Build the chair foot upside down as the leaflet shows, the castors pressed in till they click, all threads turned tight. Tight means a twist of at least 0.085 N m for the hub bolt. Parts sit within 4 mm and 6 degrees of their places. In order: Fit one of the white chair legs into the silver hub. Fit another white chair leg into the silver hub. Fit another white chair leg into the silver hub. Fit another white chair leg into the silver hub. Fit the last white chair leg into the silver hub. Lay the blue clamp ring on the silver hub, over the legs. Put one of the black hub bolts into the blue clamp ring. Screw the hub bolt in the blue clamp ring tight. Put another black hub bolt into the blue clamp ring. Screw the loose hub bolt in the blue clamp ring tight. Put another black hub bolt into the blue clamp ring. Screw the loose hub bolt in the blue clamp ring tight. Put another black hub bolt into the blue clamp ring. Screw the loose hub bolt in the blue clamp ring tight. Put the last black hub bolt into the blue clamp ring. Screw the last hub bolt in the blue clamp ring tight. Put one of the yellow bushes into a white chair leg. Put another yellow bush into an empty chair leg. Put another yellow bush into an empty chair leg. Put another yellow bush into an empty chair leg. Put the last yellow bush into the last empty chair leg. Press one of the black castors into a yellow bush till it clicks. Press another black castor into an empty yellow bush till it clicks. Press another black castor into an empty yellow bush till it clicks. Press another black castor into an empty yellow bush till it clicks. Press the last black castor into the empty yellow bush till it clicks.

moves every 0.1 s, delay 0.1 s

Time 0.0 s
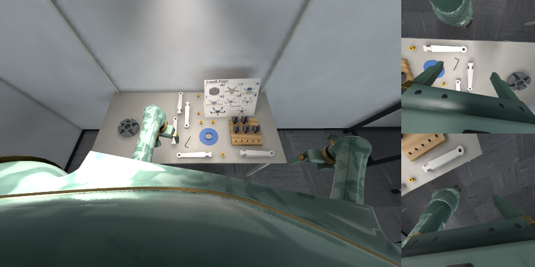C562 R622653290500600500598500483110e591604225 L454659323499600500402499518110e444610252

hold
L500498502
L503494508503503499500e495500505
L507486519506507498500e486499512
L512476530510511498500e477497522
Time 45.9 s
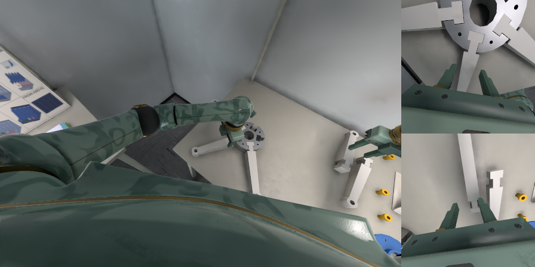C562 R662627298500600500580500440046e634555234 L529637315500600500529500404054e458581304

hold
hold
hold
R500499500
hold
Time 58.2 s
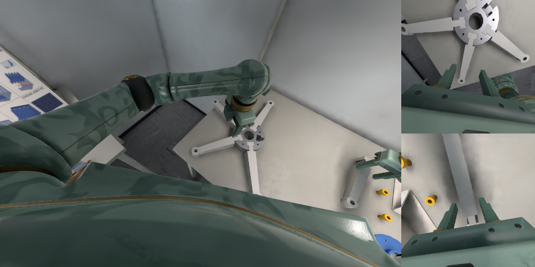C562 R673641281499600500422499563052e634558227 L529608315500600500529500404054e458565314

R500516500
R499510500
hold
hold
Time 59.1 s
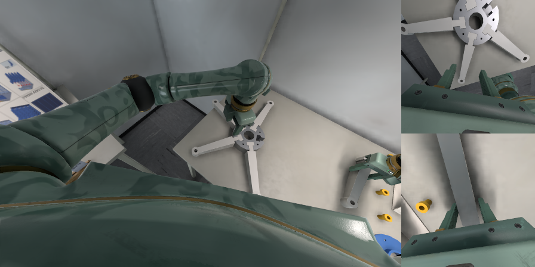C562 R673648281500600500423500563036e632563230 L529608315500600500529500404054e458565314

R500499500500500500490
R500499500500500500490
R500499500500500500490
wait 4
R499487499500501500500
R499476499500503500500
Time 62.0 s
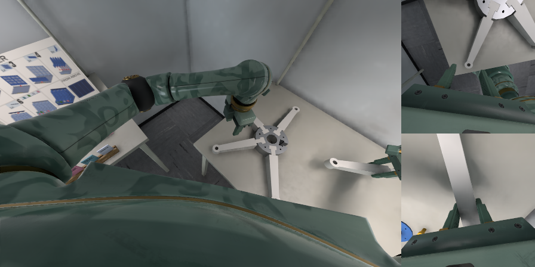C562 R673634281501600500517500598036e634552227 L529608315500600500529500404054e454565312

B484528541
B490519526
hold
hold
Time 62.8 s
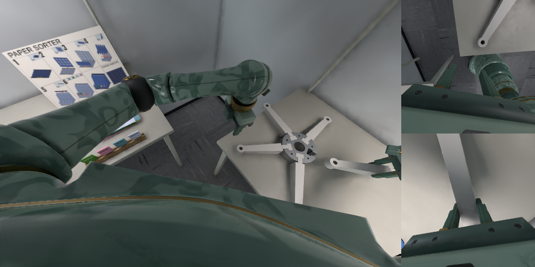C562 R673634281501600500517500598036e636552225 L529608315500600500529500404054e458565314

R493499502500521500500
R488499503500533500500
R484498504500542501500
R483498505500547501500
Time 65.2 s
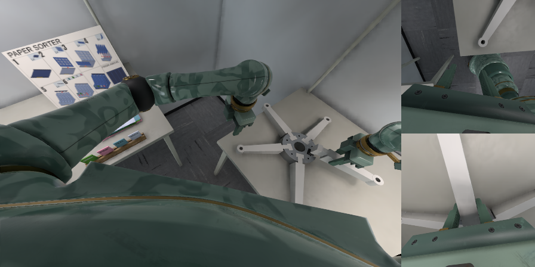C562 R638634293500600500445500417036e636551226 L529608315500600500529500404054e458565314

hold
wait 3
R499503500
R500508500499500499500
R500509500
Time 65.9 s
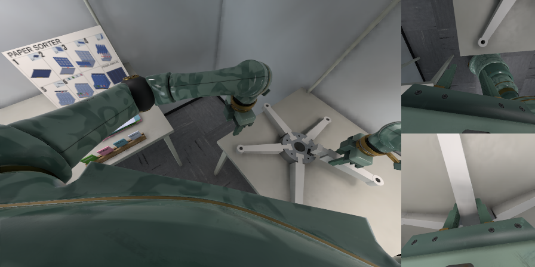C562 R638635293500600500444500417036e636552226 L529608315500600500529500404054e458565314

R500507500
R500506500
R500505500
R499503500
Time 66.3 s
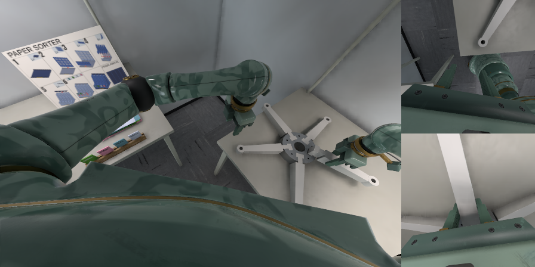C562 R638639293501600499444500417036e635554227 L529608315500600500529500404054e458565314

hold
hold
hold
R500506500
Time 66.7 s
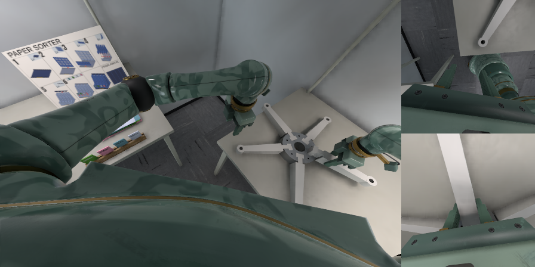C562 R638639293501600499444500417036e635555227 L529608315500600500529500404054e458565314

R500513500
R500517499
R500516499
R500513499
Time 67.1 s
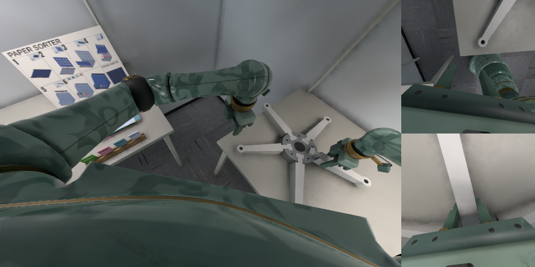C562 R638646293501600499444500417036e634558229 L529608315500600500529500404054e458565314

R499508500
R500504500
R500501500500500500518
R500501499
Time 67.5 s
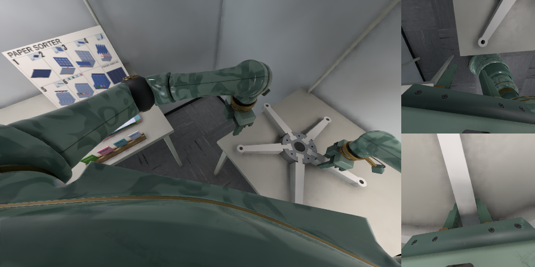C562 R638648293501600500444500417045e633560229 L529608315500600500529500404054e458565314

hold
hold
hold
hold
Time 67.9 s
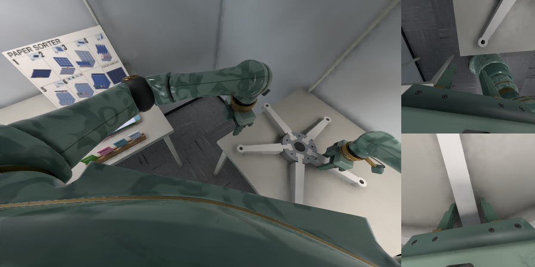C562 R638649293501600499444500417054e633560229 L529608315500600500529500404054e458565314

hold
R500490500
R500480500
R500473500
R502471499500499500532
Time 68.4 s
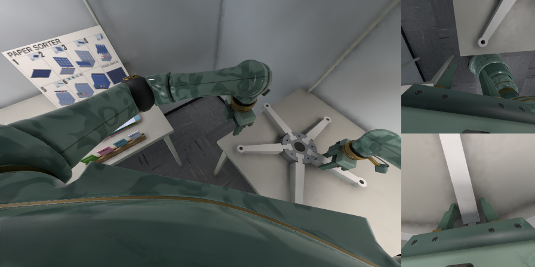C562 R638645293501600499444500417054e634558228 L529608315500600500529500404054e458565314

R510475496500495501500
R518482493500492501500
R519492492500492500500
R516499493500493500500
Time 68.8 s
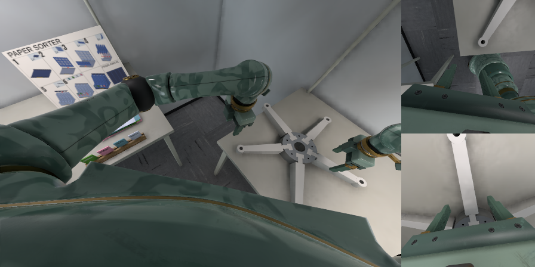C562 R643634291500600500451500413086e636551225 L529608315500600500529500404054e458565314

R509501496
R503500498
hold
hold
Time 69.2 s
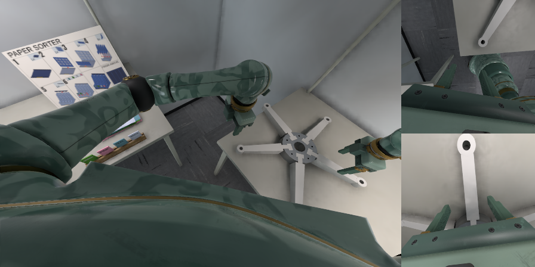C562 R646635290500600500455500411086e636550225 L529608315500600500529500404054e458565314

hold
B498497495
B494492485
B490485473
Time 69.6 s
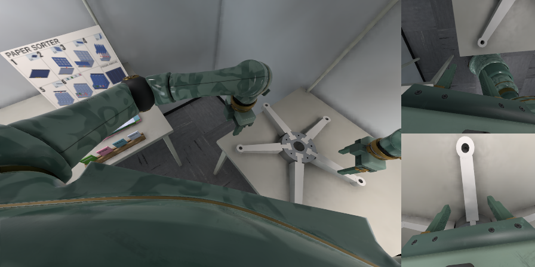C562 R647634290501600499455500411086e637550224 L529608315500600500529500404054e459565313

B487480463
R501500499 B484475453
B481471446
B478468439
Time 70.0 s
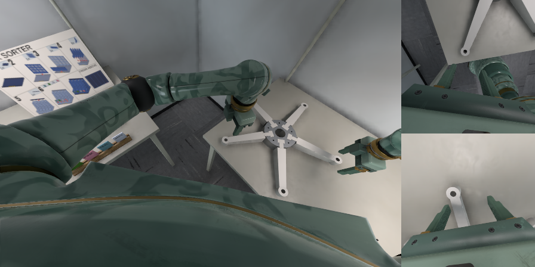C562 R646635290500600499455500411086e635550228 L529608315500600500529500404054e455565314

B476466436
B475465434
B476466436
B477467437
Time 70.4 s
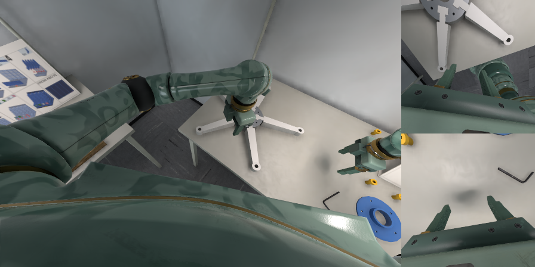C562 R646635290500600500455500411086e636550225 L529608315500600500529500404054e458565314

B479469442
B482472449
B485477458
B489483468
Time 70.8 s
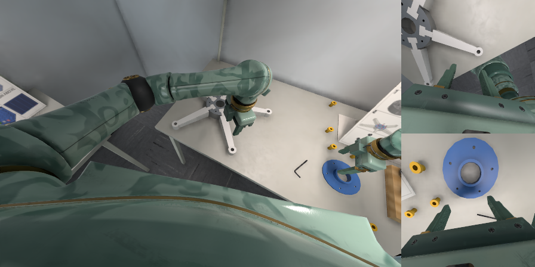C562 R646635290500600500455500411086e636550225 L529608315500600500529500404054e457565314

B493489479
B496495490
hold
hold
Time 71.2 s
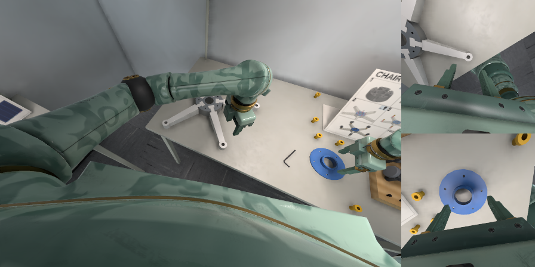C562 R646635290500600500455500411086e636550225 L529608315500600500529500404054e458565314

hold
hold
R501500501
R502499503
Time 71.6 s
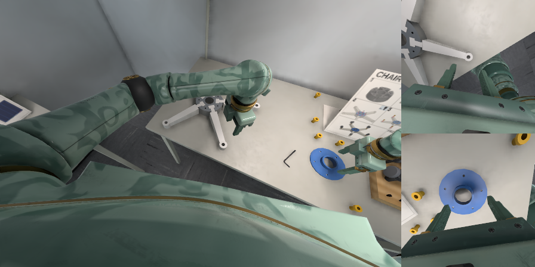C562 R646635290500600500455500411086e636550225 L529608315500600500529500404054e458565314

R502499503
hold
hold
hold
hold
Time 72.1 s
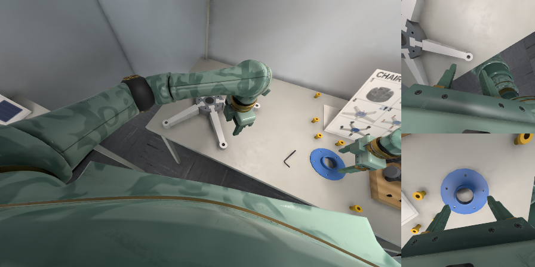C562 R647635291500600500455500411086e636551225 L529608315500600500529500404054e458565314

hold
R500499499
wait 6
R501511502
R503522504
R502525505
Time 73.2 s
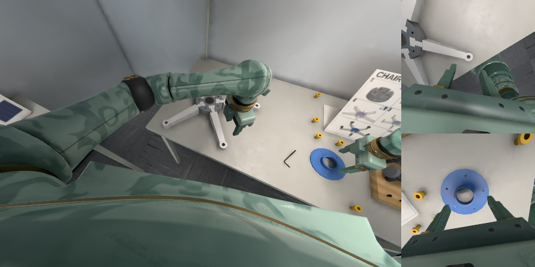C562 R647638291500600500455500411086e635554227 L529608315500600500529500404054e458565314

R502521504
R501517503501499500500
R501514502
R500512501
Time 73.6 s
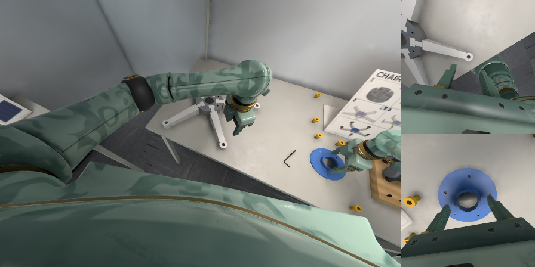C562 R648645293500600500455500411086e633559230 L529608315500600500529500404054e458565314

R500510500
R500506499
R500502499
hold
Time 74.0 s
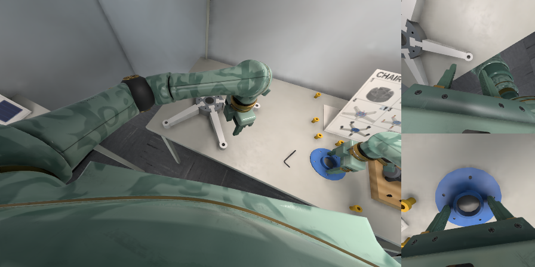C562 R648650293500600500456500410086e632561231 L529608315500600500529500404054e458565314

hold
R500499500500500500460
R500499500500500500460
R500499500500500500460
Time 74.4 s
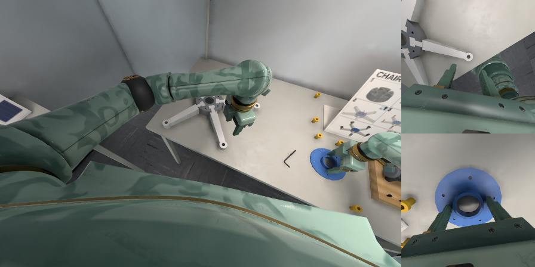C562 R648650293500600500456500410066e632561231 L529608315500600500529500404054e458565314

R500499500500500500490
R500499500500500500490
R500499500500500500490
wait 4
R500487498
R500475494500498500500
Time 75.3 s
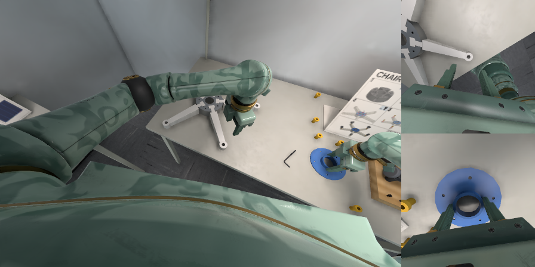C562 R648649293500600500456500410066e633560230 L529608315500600500529500404054e458565314

R501469484500493500500
R501469472500489500500
R503471457500484500500
R504474447500479500500
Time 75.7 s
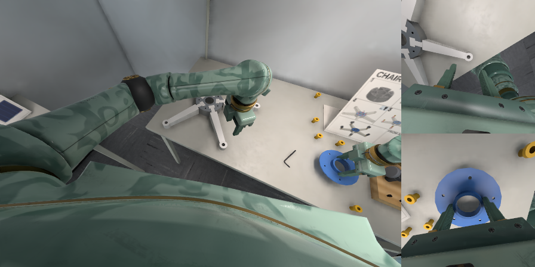C562 R649638285500600501467501406066e636551224 L529608315500600500529500404054e458565314

R503477442499477501500
R503479443499478500500
R503484455499483500500
R502489468499488500500
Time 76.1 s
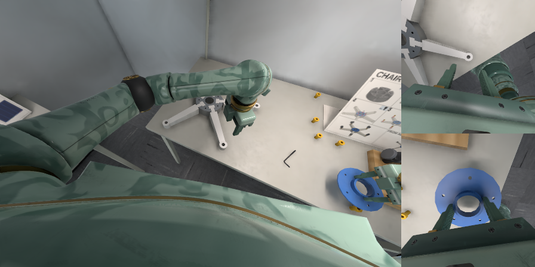C562 R651630261501600501501501400066e637523212 L529608315500600500529500404054e458565314

R501493483499494500500
hold
hold
hold
B500501502
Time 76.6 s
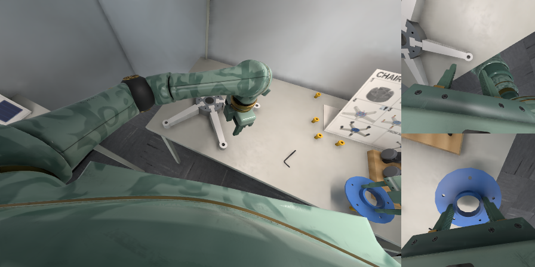C562 R651629256501600500506500400066e636520211 L529608315500600500529500404054e458565314

B501504510
B501508522
B502512533
B503517544
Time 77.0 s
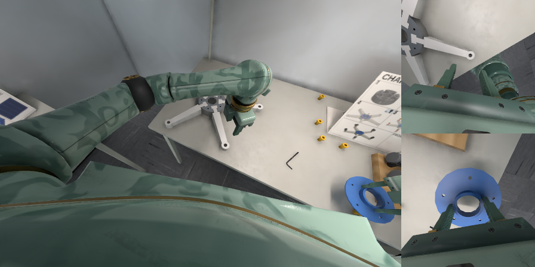C562 R651629256500600500506500400066e635520213 L529608315500600500529500404054e455565314

B503520554
B503524564
B503526570
B503529576
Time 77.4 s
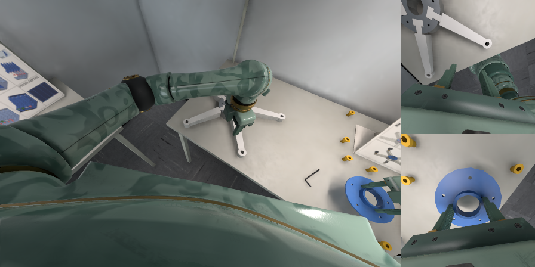C562 R651629256500600500506500400066e635520215 L529608315500600500529500404054e454565313

B504530580
B504531582
B504531582
B503530580
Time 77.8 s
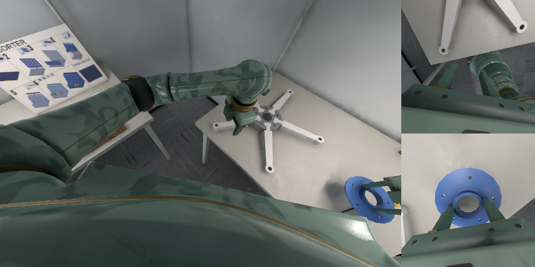C562 R651629256501600499506499400066e636520210 L529608315500600500529500404054e458565314

B503528574
B503526569
B503523563
B503521556
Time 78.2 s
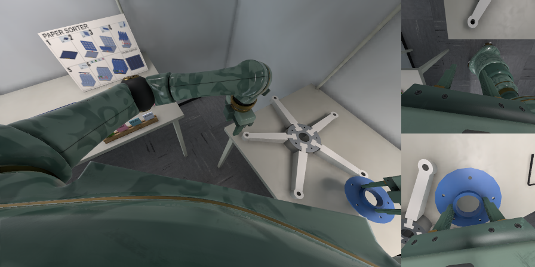C562 R651628256501600499506499400066e637520210 L529608315500600500529500404054e458565314

B503517543
B502513533
B501508522
B501504510
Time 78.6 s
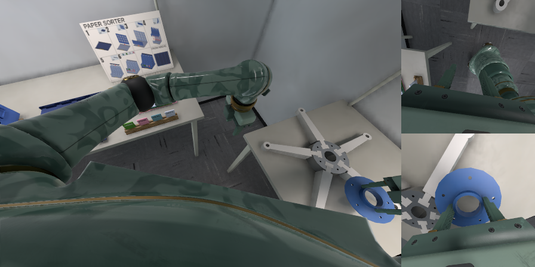C562 R651628256501600499506499400066e636520211 L529608315500600500529500404054e457565313

hold
hold
hold
hold
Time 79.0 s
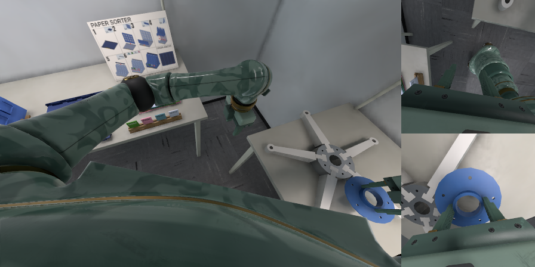C562 R651629256501600500506500400066e636520210 L529608315500600500529500404054e458565314

R498498499
R497499499501499501500
R497499499
hold
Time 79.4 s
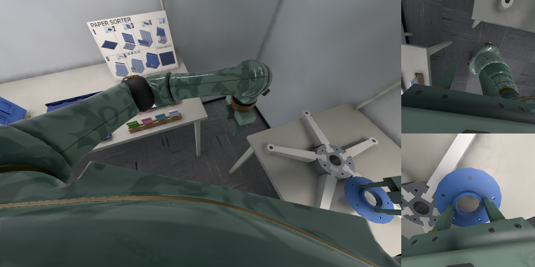C562 R651629256500600500506500400066e636519210 L529608315500600500529500404054e458565314

hold
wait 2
R498498500
hold
hold
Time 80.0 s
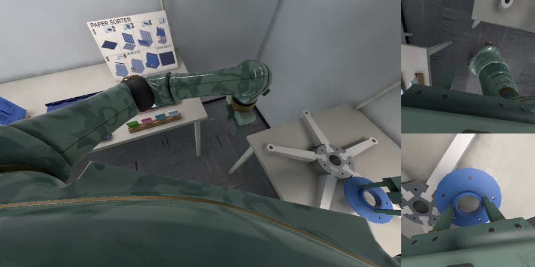C562 R650629256500600500507500400066e636520210 L529608315500600500529500404054e458565314

R500497500
hold
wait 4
R498499511
R498500523
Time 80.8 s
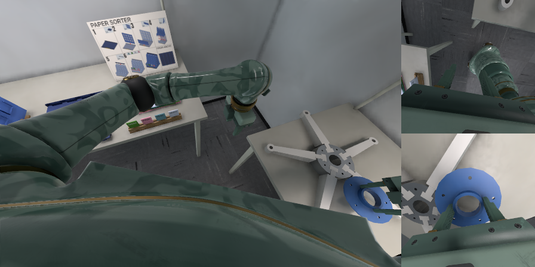C562 R650629257500600500507500400066e636521211 L529608315500600500529500404054e458565314

R497501535
R497502541
R496502545
R497502545500499499500
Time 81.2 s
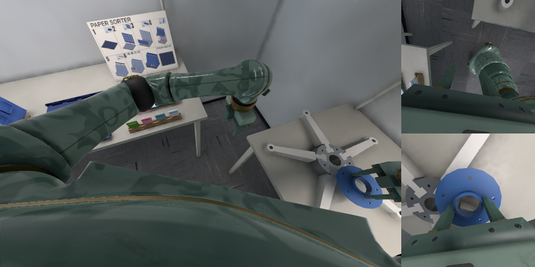C562 R649631271499600500507500400066e638535215 L529608315500600500529500404054e458565314

R497502545
R496503542
R497503533
R498504523
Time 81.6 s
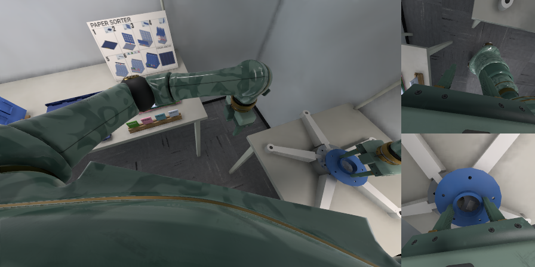C562 R648632287500600499507499400066e636549222 L529608315500600500529500404054e458565314

R499506514
R498507507
R498505503
R499500500
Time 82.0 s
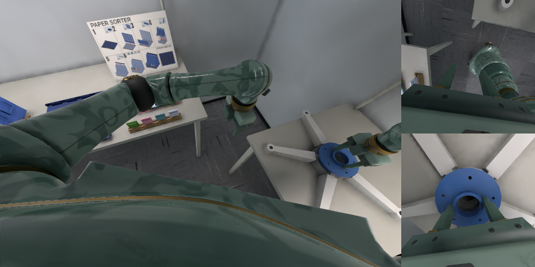C562 R647636294500600499507499400066e634556228 L529608315500600500529500404054e458565314

hold
R500497499
hold
hold
hold
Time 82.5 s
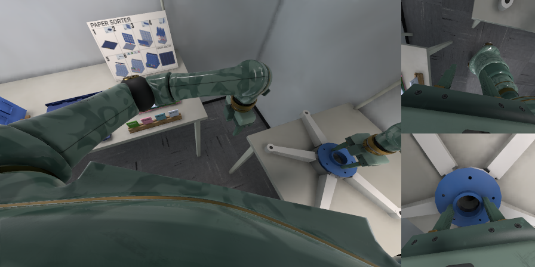C562 R647636294500600500507500400066e634556228 L529608315500600500529500404054e458565314

hold
R500500499
R501503499
R500504499
R500503499
hold
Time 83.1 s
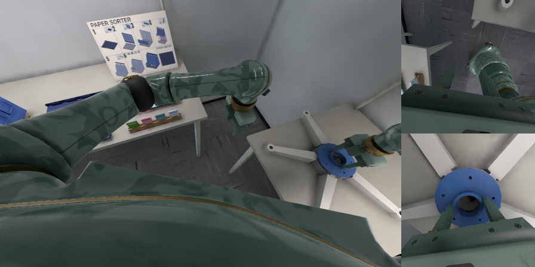C562 R648638294500600500507500400066e634557228 L529608315500600500529500404054e458565314

hold
R499499500500500500500
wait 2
R499500500500500500518
hold
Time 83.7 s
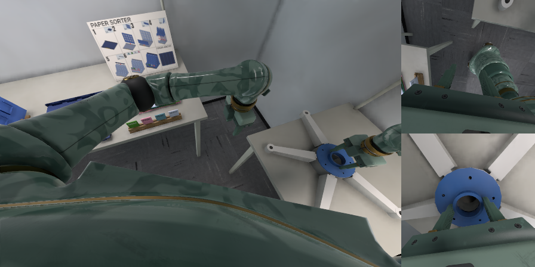C562 R648639294500600500507500400066e634558228 L529608315500600500529500404054e458565314

hold
R500500499
hold
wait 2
R500491500
